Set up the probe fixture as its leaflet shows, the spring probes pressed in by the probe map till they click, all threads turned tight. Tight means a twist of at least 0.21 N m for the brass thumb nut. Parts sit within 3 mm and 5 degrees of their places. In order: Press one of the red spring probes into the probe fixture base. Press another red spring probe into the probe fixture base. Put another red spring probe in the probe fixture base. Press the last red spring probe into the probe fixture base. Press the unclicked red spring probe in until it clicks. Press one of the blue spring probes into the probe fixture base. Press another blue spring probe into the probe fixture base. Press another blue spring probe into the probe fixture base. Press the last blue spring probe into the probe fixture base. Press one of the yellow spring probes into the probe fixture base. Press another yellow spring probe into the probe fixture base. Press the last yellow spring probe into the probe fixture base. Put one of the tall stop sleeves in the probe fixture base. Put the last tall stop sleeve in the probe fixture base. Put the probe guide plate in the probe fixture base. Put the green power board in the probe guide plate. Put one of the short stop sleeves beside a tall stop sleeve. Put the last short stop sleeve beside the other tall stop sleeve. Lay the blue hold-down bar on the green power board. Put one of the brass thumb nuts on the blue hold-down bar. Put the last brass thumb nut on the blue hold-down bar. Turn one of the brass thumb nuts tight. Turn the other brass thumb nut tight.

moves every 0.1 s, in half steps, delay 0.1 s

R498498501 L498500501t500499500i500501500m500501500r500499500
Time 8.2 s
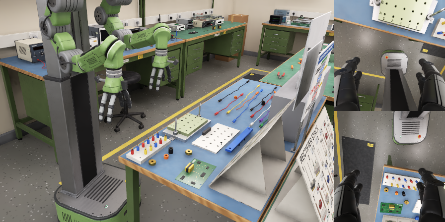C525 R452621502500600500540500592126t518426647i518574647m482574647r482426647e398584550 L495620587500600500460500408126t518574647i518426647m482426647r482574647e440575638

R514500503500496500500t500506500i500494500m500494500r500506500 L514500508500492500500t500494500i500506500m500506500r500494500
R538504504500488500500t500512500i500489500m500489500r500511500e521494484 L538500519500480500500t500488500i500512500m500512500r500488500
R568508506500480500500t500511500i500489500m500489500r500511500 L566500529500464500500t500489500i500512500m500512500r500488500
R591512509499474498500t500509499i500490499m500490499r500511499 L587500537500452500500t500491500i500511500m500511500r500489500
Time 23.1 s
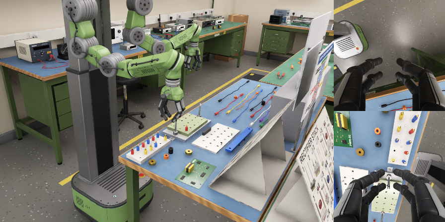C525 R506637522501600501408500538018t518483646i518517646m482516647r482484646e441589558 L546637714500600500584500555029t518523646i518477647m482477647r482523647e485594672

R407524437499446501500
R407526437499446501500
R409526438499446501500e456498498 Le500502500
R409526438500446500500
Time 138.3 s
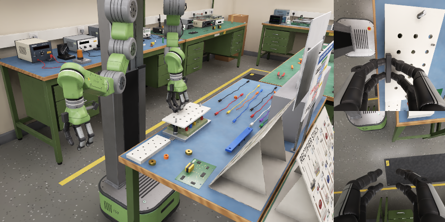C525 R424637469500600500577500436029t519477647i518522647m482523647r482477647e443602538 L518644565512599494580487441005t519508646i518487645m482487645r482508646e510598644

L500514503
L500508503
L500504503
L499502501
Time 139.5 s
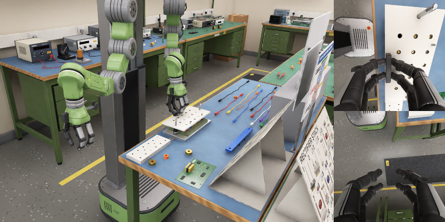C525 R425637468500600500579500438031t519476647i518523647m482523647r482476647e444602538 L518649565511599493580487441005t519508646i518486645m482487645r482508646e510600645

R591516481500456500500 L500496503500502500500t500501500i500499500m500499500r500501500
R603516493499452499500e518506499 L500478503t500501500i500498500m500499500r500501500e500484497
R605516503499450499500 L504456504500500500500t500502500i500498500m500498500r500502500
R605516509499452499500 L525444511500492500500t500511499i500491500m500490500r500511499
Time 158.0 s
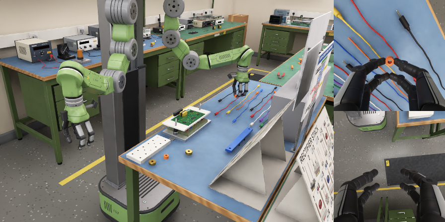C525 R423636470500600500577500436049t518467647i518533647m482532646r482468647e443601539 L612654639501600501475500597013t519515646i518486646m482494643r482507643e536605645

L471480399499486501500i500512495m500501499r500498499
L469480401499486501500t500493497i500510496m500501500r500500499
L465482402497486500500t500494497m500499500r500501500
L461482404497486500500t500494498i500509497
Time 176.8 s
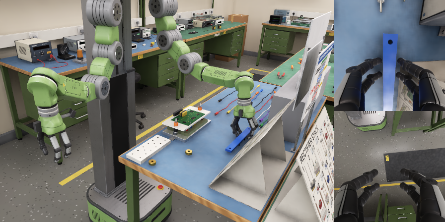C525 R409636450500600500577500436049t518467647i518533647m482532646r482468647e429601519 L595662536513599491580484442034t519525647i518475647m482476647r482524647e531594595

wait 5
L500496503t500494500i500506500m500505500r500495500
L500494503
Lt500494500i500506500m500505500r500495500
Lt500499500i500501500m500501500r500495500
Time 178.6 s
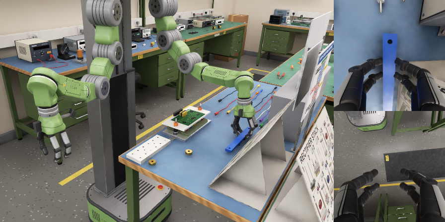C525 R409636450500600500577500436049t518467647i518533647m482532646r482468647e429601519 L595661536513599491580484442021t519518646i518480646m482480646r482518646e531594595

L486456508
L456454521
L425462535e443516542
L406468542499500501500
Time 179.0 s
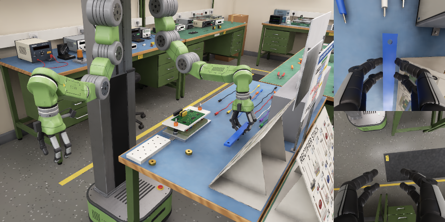C525 R409636450500600500577500436049t518467647i518533647m482532646r482468647e429601519 L591654538514599490580483442021t519518646i518480646m482480646r482518646e527595598

L404468542
L404472545
L405470543
L405472543500498503500
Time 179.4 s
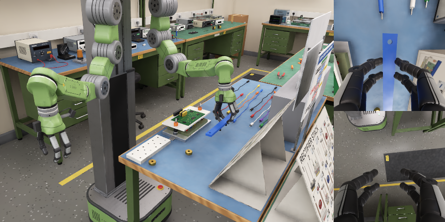C525 R409636450500600500577500436049t518467647i518533647m482532646r482468647e429601519 L572647547514598489579482442021t519518646i518480646m482480646r482518646e512599610

L405470543
L409472542
L418474536500500503500
L439482527
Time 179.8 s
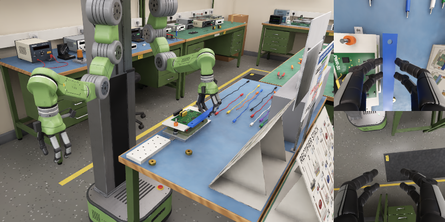C525 R409636450500600500577500436049t518467647i518533647m482532646r482468647e429601519 L552641555514598489580482443021t519518646i518480646m482480646r482518646e500600622

L460488520
L480494511
hold
hold
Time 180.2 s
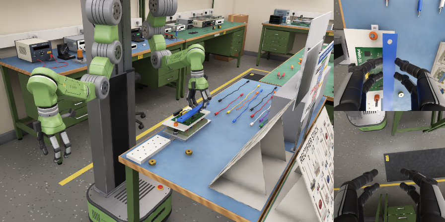C525 R409636450500600500577500436049t518467647i518533647m482532646r482468647e429601519 L543638559513599489580483443021t519518646i518480646m482480646r482518646e495599628

hold
L489498520501500504500
L476498535503500508500
L473502538503500508500
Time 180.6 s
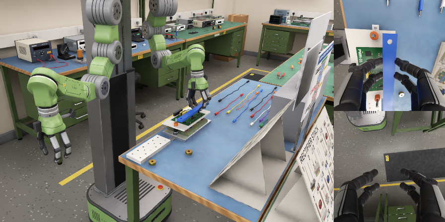C525 R409636450500600500577500436049t518467647i518533647m482532646r482468647e429601519 L542639560512599490580484443021t519518646i518480646m482480646r482518646e495599629

L480504531503500506500
L489504520
hold
hold
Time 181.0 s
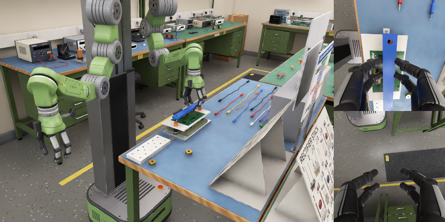C525 R409636450500600500577500436049t518467647i518533647m482532646r482468647e429601519 L538639566508599492581489442021t519518646i518480646m482480646r482518646e492598633

hold
L500500500501500501500
L500502500503502503500
L501504501
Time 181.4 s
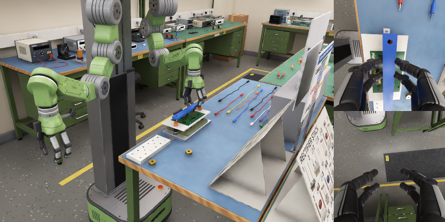C525 R409636450500600500577500436049t518467647i518533647m482532646r482468647e429601519 L538640566508599493581490442021t519518646i518480646m482480646r482518646e492598633

L501506501
L500510503
L500514503
L500514503
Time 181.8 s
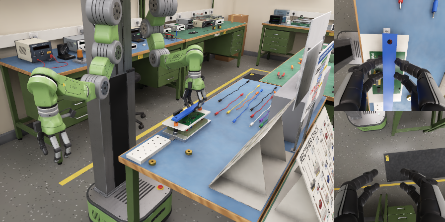C525 R409636450500600500577500436049t518467647i518533647m482532646r482468647e429601519 L538641566507600494581491441021t519518646i518480646m482480646r482518646e492599632

L500512503
L500512503t499475488m500538479
L499510501
L499506501
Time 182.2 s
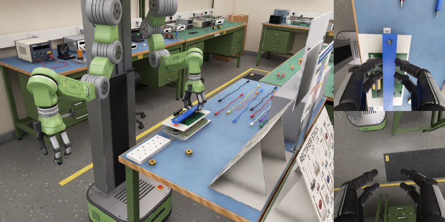C525 R409636450500600500577500436049t518467647i518533647m482532646r482468647e429601519 L538645566507600494581491441021t519518646i518480646m482480646r482518646e492600632

L500504503
hold
hold
hold
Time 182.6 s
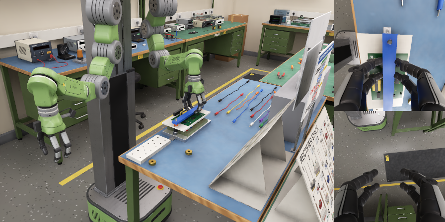C525 R409636450500600500577500436049t518467647i518533647m482532646r482468647e429601519 L538645566507600494581491442021t518518646i518480646m482480646r482518646e492600633

Lt500480491i500532484m500531485r500471486
L501502501500498500500t500492497i500513496m500513496r500488496
Lt500501500i500500501m500500501r500500501
L500498503500502500500t500501500i500499500m500499500r500501500
L500482503t500502500i500499500m500499500r500502500
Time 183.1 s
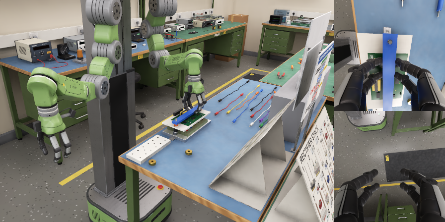C525 R409636450500600500577500436049t518467647i518533647m482532646r482468647e429601519 L538645566507600494581491442024t518519646i518479647m482478647r482519646e492600633

L499466496t500502500i500499499m500499499r500502499
L495466466500500503500t500505499i500496499m500496499r500505499
L488480433t500506500i500495499r500506500
L483494409503500503500i500496500m500496500
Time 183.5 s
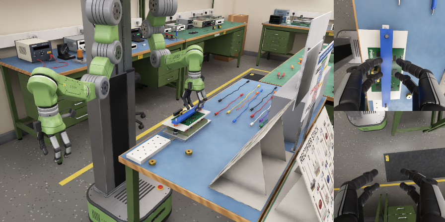C525 R409636450500600500577500436049t518467647i518533647m482532646r482468647e429601519 L537640561506600494581492441031t518523646i518476646m482476646r482522646e494599630

L481504398503500503500r500503501
L481510395501500504500
L481510395500500503500
L481508395500500503500r500501500
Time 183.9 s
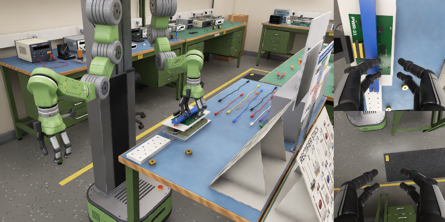C525 R409636450500600500577500436049t518467647i518533647m482532646r482468647e429601519 L533641540504600497581495441037t518526646i518473646m482473646r482526647e501598613

L481508395500500503500
L479508394500500503500
L479510394500500503500
L481512395500500503500
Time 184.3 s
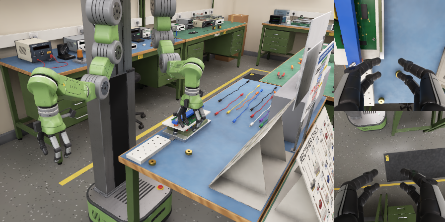C525 R409636450500600500577500436049t518467647i518533647m482532646r482468647e429601519 L529643517502600499581498441037t518526646i518473646m482473646r482527647e506595593

L482518399
L483536418497500503500
L488554442
L495554469
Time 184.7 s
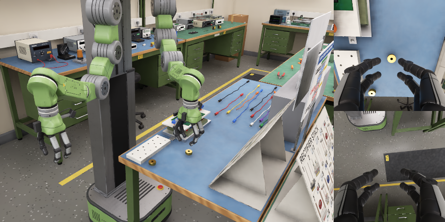C525 R409636450500600500577500436049t518467647i518533647m482532646r482468647e429601519 L525650498500600501581501441037t518526646i518473646m482473646r482527647e508587574

L497540489
L500522500497498500500
hold
hold
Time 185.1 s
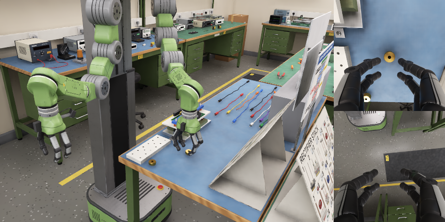C525 R409636450500600500577500436049t518467647i518533647m482532646r482468647e429601519 L525657495500600500581500442037t518526646i518473646m482473646r482527647e508586570

hold
L501516504
L500530506
L500532506
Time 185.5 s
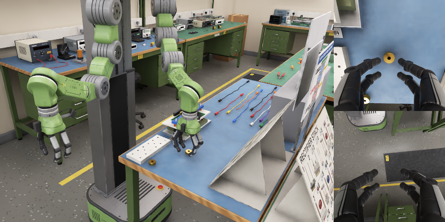C525 R409636450500600500577500436049t518467647i518533647m482532646r482468647e429601519 L525659495500600500581500442037t518526646i518473646m482473646r482527647e508586570

L500522503
L500510503
hold
L499500504
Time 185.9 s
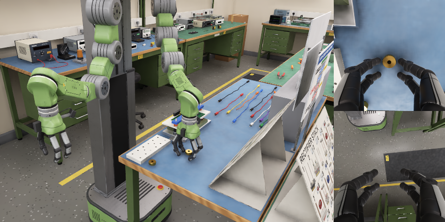C525 R409636450500600500577500436049t518467647i518533647m482532646r482468647e429601519 L525663495500600500581500442037t518526646i518473646m482473646r482527646e508587569

hold
Lt500498500i500502500m500502500r500497500
Lt500496500i500505500m500504500r500495500
hold
Lt500496500i500504500m500504500r500495500
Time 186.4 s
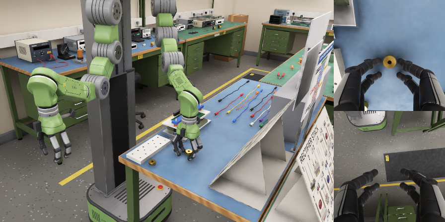C525 R409636450500600500577500436049t518467647i518533647m482532646r482468647e429601519 L525663495500600500581500442034t518525646i518475646m482475646r482525646e508587570

Lt500496500i500504500m500504500r500495500
Lm500504500
L499498504t500496499i500509498m500507498r500492498
L499494504t500490496i500518494m500515494r500485494
